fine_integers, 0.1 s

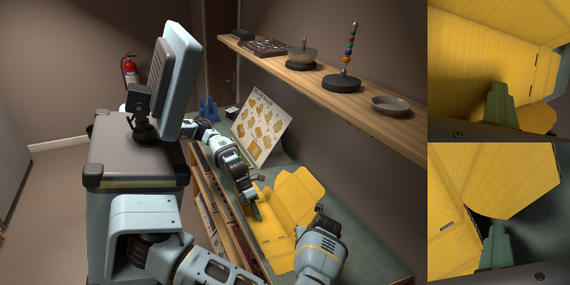R 532 -177 28, 14 43 -89, 95 -32 0, 0. L 417 -21 17, 21 -65 -73, -8 -76 65, 0. Base. Camera 79 -664 848, 21 81 -55, 96 -27 -3
53166,-17712,2781,-22836,-16382,-5487,0,41705,-2133,1658,24151,-33,2969,0,0,0,0

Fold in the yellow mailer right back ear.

51354,-17358,2653,-22691,-16249,-5711,0,41641,-1844,278,24446,25,2845,0,-3,11,0
